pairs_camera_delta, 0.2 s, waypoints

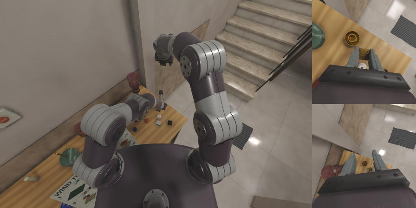R 60 -252 737, 15 0 99, 97 21 -15, 48. L 41 14 961, 14 6 99, 94 32 -15, 30. Base. Camera 912, 0 -53 -85

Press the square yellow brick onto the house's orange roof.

R: position x=+0 y=+0 z=+0 rotation rx=+0.2 ry=-0.4 rz=-0.1 | L: position x=-99 y=-10 z=-15 rotation rx=-2.3 ry=+3.4 rz=+12.8 grip=-12 | base forward=+0 left=+0 turn_left=-0.1
